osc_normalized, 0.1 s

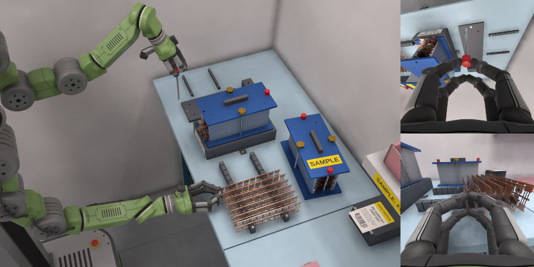R 639 -208 44, 99 -10 0, -10 -99 0, 0, tips 19 -4 144, 18 7 145, -18 6 145, -18 -4 144. L 654 211 251, 41 -7 -91, 17 99 0, 12, tips 19 12 146, 18 -16 146, -18 -6 146, -18 4 146. Base. Camera 354 -950 1278, 20 62 -76, 94 -33 -3

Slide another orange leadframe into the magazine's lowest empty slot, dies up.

[-0.001, 0.001, 0.020, -0.001, 0.005, 0.018, 1.00, 0.000, 0.000, 0.000, 0.000, 0.000, 0.000, 0.000, 0.000, 0.000, 0.000, 0.000, 0.000, 0.000, 0.000, 0.000, 0.000, 0.000, 0.000, 1.00, 0.000, 0.000, 0.000, 0.000, 0.000, 0.000, 0.000, 0.000, 0.000, 0.000, 0.000, 0.000, 0.000, 0.000, 0.000]
